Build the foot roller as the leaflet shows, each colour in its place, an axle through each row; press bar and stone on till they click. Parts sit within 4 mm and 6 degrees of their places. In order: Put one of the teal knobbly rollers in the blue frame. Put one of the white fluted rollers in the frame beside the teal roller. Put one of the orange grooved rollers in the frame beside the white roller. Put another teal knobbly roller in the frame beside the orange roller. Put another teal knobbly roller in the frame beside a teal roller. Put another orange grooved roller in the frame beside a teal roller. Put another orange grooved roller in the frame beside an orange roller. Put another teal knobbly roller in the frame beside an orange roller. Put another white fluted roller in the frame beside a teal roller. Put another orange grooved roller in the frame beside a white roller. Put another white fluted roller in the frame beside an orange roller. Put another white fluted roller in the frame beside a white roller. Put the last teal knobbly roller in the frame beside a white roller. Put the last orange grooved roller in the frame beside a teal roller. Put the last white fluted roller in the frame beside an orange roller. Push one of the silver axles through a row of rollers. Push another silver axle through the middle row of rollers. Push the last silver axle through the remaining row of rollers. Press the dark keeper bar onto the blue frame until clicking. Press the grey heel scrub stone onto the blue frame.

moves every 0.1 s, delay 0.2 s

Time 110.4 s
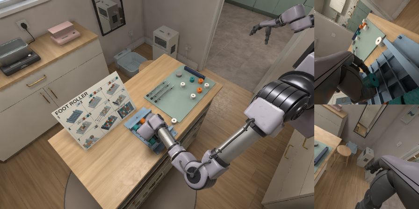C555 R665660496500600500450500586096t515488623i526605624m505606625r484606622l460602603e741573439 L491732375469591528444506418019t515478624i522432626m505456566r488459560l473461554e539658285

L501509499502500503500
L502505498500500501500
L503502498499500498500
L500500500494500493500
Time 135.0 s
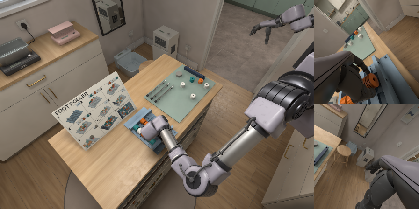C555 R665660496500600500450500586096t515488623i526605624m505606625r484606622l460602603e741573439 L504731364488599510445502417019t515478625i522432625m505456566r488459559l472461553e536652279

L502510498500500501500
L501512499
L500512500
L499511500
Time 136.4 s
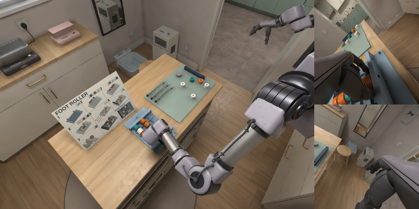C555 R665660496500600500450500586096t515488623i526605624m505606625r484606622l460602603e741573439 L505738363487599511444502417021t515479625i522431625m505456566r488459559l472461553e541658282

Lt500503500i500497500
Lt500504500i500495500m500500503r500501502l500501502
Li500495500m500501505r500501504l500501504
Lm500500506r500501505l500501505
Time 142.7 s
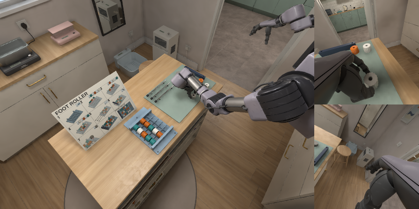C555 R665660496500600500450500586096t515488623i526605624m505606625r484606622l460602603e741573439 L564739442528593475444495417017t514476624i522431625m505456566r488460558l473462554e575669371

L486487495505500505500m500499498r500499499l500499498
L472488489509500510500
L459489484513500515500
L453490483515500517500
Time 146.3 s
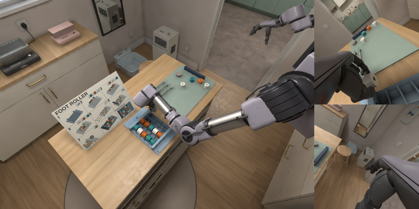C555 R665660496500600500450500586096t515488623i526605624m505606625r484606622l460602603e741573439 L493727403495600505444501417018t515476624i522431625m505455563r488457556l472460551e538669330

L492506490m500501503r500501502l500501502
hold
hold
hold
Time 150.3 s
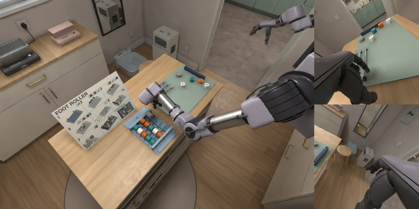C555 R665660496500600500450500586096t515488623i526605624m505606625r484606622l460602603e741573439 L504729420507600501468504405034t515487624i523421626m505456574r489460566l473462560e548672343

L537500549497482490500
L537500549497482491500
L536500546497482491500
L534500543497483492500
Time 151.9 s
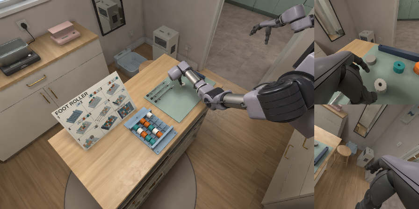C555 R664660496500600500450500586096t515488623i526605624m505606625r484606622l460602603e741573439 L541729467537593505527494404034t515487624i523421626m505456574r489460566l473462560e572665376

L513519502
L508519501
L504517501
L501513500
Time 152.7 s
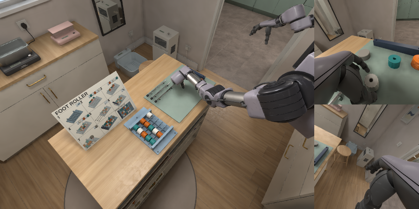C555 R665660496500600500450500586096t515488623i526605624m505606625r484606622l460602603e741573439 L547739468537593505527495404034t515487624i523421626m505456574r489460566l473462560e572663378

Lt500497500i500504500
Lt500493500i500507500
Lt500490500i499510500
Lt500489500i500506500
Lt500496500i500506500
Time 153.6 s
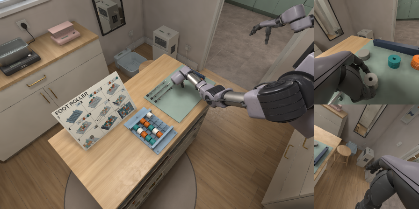C555 R665660496500600500450500586096t515488623i526605624m505606625r484606622l460602603e741573439 L547739468537593505527495404020t515479625i522431626m505456574r489460566l473462560e572663378

Li499509498m500500497r500500497l500500497
Lt501488498i499510498m500500497r500500497l500500498
Lt502489498i499511497m500500497l500500498
Lm500500497r500500497l500500498
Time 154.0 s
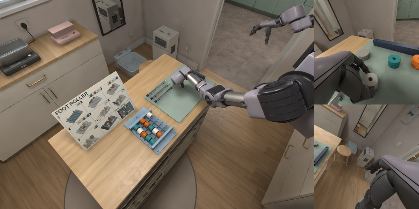C555 R665660496500600500450500586096t515488623i526605624m505606625r484606622l460602603e741573439 L547740468537593505527495404018t514477624i522432626m505456570r489460562l473462556e572663378

hold
Lm500500497r500499497l500499498
L500497500
L500492500
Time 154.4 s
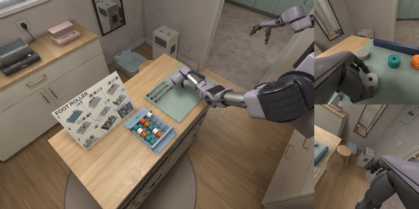C555 R665660496500600500450500586096t515488623i526605624m505606625r484606622l460602603e741573439 L547740468537593505527495404018t514477624i522432625m505456567r489460559l473462554e572663378

L497488494501502503500m500499498r500499499l500499498
L491488484502505508500
L484490471502509514500
L480490464503511518500m500500499r500499499l500499499
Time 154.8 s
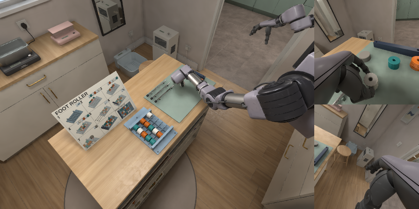C555 R665660496500600500450500586096t515488623i526605624m505606625r484606622l460602603e741573439 L545735465532594506524498403018t514477624i522432625m505455564r488459557l472461551e575667374

L478491460503513521500
L477494458503513521500
L475496456503514522500
L476499456504514522500
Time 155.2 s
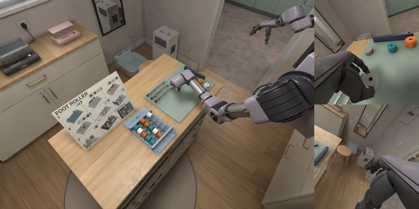C555 R665660496500600500450500586096t515488623i526605624m505606625r484606622l460602603e741573439 L535732450505600507506506400018t514477624i522432625m505455563r488458556l472460550e580677358

L476501457504513521500
L477503457503513521500
L478503461503512519500
L481504465503511517500
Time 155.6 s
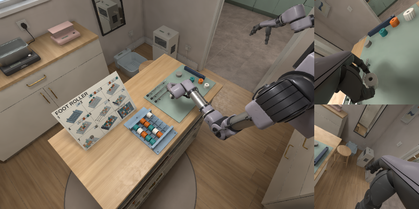C555 R664660496500600500450500586096t515488623i526605624m505606625r484606622l460602603e741573439 L524732432477596513485510402018t514477624i522432625m505455563r488458556l472460550e580683340

L484503470502509515500
L486503475502508513500
L490506482501505509500
L495511491501502504500
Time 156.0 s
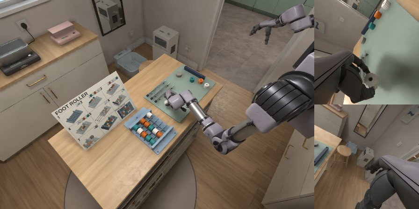C555 R665660496500600500450500586096t515488623i526605624m505606625r484606622l460602603e741573439 L516733418457588522468508406018t514477624i522432625m505455563r488458556l472460550e578685325

L501513497
L506512497
L508509496498500497500
L508508496495500492500t504489498r500499500
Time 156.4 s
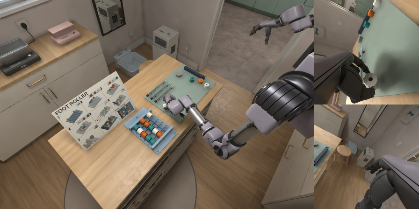C555 R664660496500600500450500586096t515488623i526605624m505606625r484606622l460602603e741573439 L517737416456587523467508406018t514477624i522432625m505455563r488458556l472460550e578685322

L504507498493500486500
L499502501491500481500
L496500502488500478500
L496501502488500477500
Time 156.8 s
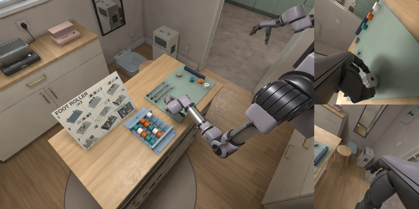C555 R665660496500600500450500586096t515488623i526605624m505606625r484606622l460602603e741573439 L519739416472595515468505405018t516477624i522432625m505455563r488457556l472460550e573684325

L496502502488500476500
L495502501488500476500
L496496502490500481500t501491498i499509498
L498489501t500489498i499511498
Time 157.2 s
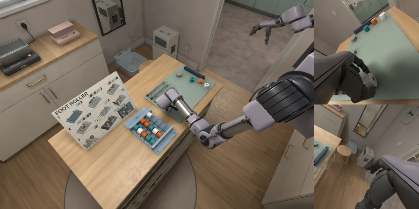C555 R664660496500600500450500586096t515488623i526605624m505606625r484606622l460602603e741573439 L518740416508600496469499405018t516477624i522432625m505455563r488457556l472460550e559679336

L495484494501502500500t500490498i499509498
L487483483505505508500t501494499i499506498l500500501
L477485474508508512500t502495499m500500501r500501501l500500502
L470488467511511515500m500500502r500501502l500501502
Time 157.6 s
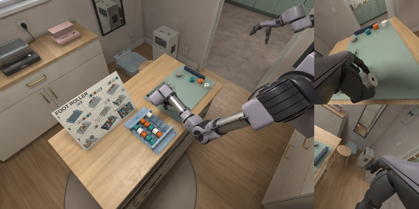C555 R665660496500600500450500586096t515488623i526605624m505606625r484606622l460602603e741573439 L516734413508600497466499406019t515477624i522432626m505455563r488457556l472460551e555677334

L469493465512511516500t501493499i499507499
L471497466511510515500t501494499i500505499m500500502
L474500471509508513500r500501501l500500501
L476500475508507511500t501495499
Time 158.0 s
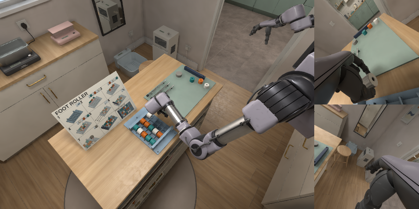C555 R665660496500600500450500586096t515488623i526605624m505606625r484606622l460602603e741573439 L503731400486598512452504413019t516478624i522432626m505455565r488458558l472461552e548674314

L484500483506505508500m500501501
L492500491r500500501
hold
L500500501500500500500
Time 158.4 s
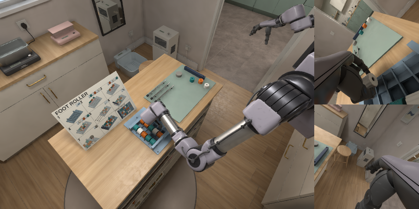C555 R664660496500600500450500586096t515488623i526605624m505606625r484606622l460602603e741573439 L495731393476595522445505417019t516478624i522432625m505456566r488459559l472461553e543670304

hold
L501502500502501503500
L501505498506503507500
L501509497507503509500
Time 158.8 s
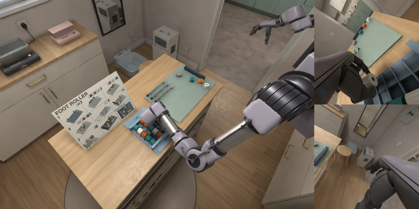C555 R664660496500600500450500586096t515488623i526605624m505606625r484606622l460602603e741573439 L495731393475594523444505417019t516478624i522432625m505456567r488458559l472461553e544670304

L501513497506501508500
L502513499505500505500
L502511498503500503500
L501506498
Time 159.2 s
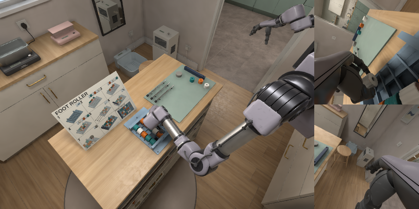C555 R665660496500600500450500586096t515488623i526605624m505606625r484606622l460602603e741573439 L496735392466589531442506419019t516478624i522432625m505456567r488458559l472461553e547671301

L502503498500500500500
L502501499497500496500
L499500501492500491500
L496501503489500488500
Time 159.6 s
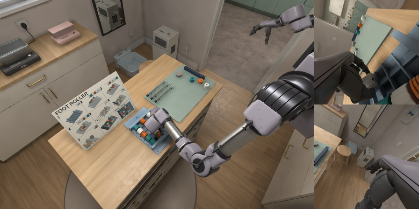C555 R665660496500600500450500586096t515488623i526605624m505606625r484606622l460602603e741573439 L496737391467589531442506419019t516478624i522432625m505456567r488458559l472461553e547671301

L495502504488500487500t500495499
L496503503491500490500
L498503502495500494500
L499502501497500498500
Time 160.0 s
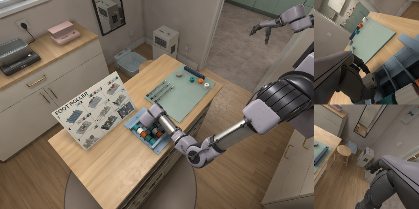C555 R664660496500600500450500586096t515488623i526605624m505606625r484606622l460602603e741573439 L495738393482597518443504418019t515478624i522432625m505456567r488458559l472461553e543671312

hold
L500500500500500500500
hold
L500500500
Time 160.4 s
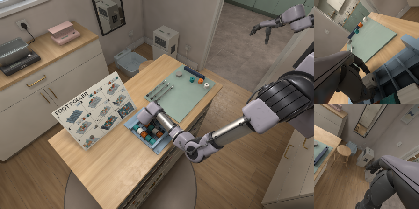C555 R665660496500600500450500586096t515488623i526605624m505606625r484606622l460602603e741573439 L495739393484598515443503418019t515478624i522432625m505456567r488458559l472461553e543671314

Lt500497500i500502500
Lt500501500i500501500
Li500499500
Lt500501500
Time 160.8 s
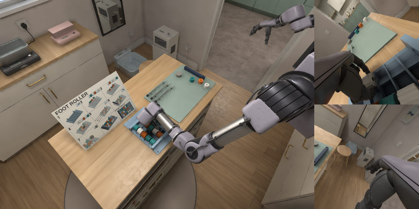C555 R665660496500600500450500586096t515488623i526605624m505606625r484606622l460602603e741573439 L495739393484597516443504418020t515478624i522431626m505456567r488458559l472461553e543671314

Lt500501500i500499500
Lt500501500i500499500
Lt500505500i500495500
Lt500508500i501491500m500500504r500501503l500501503
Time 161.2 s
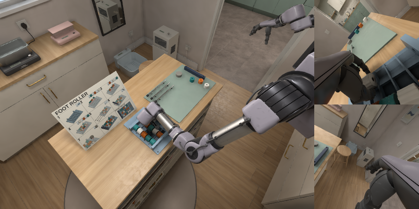C555 R665660496500600500450500586096t515488623i526605624m505606625r484606622l460602603e741573439 L495739393484597516443504418022t515480624i523430626m505456567r488458559l472461553e543671314

Lt501506500i501492500m500500506r500501505l500501504
Lt500503500m500500506r500501505l500501504
Ll500501503
Lm500500502r500500502
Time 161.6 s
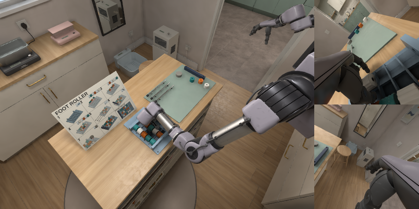C555 R665660496500600500450500586096t515488623i526605624m505606625r484606622l460602603e741573439 L495739393484597516443504418033t515487624i523421626m505457573r489460565l473462558e543671314

hold
Ll500500501
L501493502
L502481505500499499500
L505475516499495496500
L511478531498487492500
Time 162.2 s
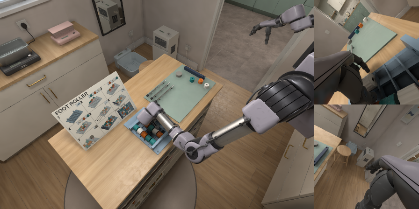C555 R665660496500600500450500586096t515488623i526605624m505606625r484606622l460602603e741573439 L495735394484598516443504418033t515487624i523421626m505457574r489460566l473462559e543671313

L517486546497481488500
L520493554497477486500
L519497557496476486500
L521499557496476486500
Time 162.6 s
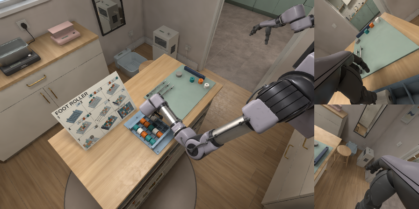C555 R665660496500600500450500586096t515488623i526605624m505606625r484606622l460602603e741573439 L501729407494599510461507408033t515487624i523421626m505457574r489460566l473462560e547674325

L521499558496476485500
L521500557497476486500
L520500557497476486500
L520500553497477487500
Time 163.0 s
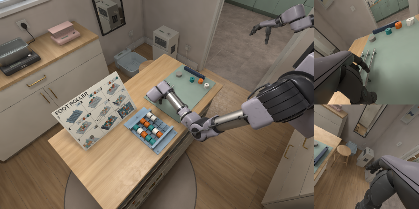C555 R665660496500600500450500586096t515488623i526605624m505606625r484606622l460602603e741573439 L510729431514599506496506400033t515487624i523421626m505457574r489460566l473462560e555674348

L517500547497479488500
L516500543497481489500
L513501536498485492500
L512500532498489495500
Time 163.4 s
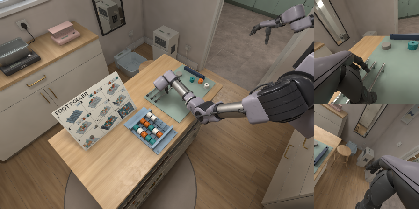C555 R665660496500600500450500586096t515488623i526605624m505606625r484606622l460602603e741573439 L518728452530595508528499404033t515487624i523421626m505457574r489460566l473462560e560668365

L509500521499494497500
L504500510
hold
hold
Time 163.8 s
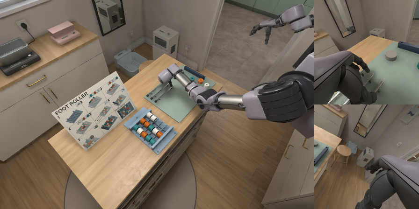C555 R665660496500600500450500586096t515488623i526605624m505606625r484606622l460602603e741573439 L523728463536593510541494409033t515487624i523421626m505457574r489460566l473462560e562663374

hold
L500500500 B498496495
B493485481
B487471463
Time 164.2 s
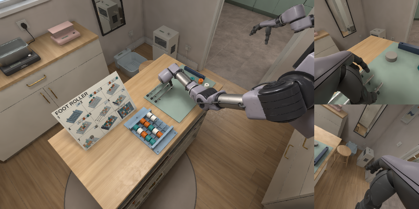C555 R665660496500600500450500587096t515488623i526605624m505606625r484606622l460602603e742573439 L523728464536593510540495409033t515487624i523421626m505457574r489460566l473462560e562663374

B483461451
B483461452
B487471465
B494488485
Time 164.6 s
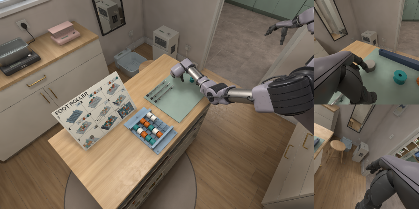C555 R699659493500600500461500592096t515488623i526605624m505606625r484606622l460602603e768573427 L554729479537593506529495404033t515487624i523421626m505457574r489460566l473462560e582663385

hold
hold
hold
hold
